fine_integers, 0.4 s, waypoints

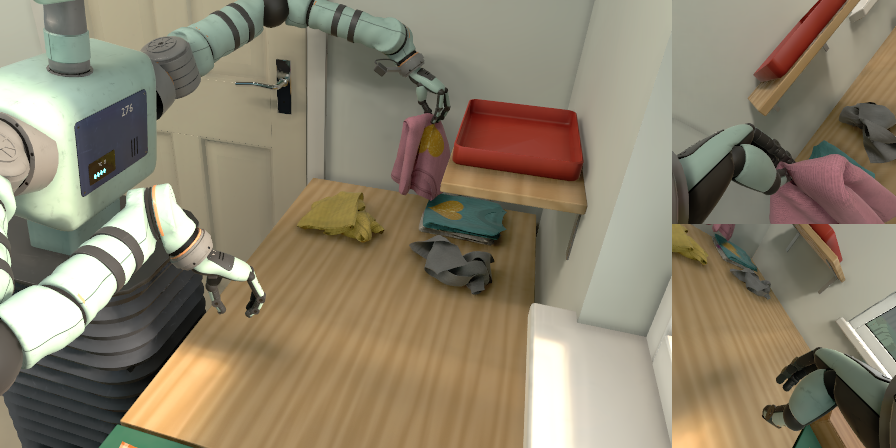R 380 -127 152, 0 0 -100, 94 35 0, 30, tips 13 18 104, 18 61 105, 3 61 105. L 575 507 264, 12 -3 -99, -98 17 -12, 0, tips 8 -38 102, 18 -44 105, 1 -48 106. Base. Camera 722 -738 723, -24 82 -52, 95 30 2
38033,-12731,15193,17932,25722,-20,2996,1260,1813,10429,1804,6065,10517,347,6072,10536,57476,50690,26408,-19758,23466,-1533,0,757,-3774,10167,1797,-4364,10474,136,-4823,10564,0,0,0

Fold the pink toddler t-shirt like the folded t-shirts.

38021,-12726,15199,17930,25721,-29,2997,1248,1858,10430,1800,6011,10514,351,6023,10532,58359,52001,26024,-21525,22415,-566,0,1580,-6047,8958,1610,-2641,9570,359,-3717,9997,2,23,2
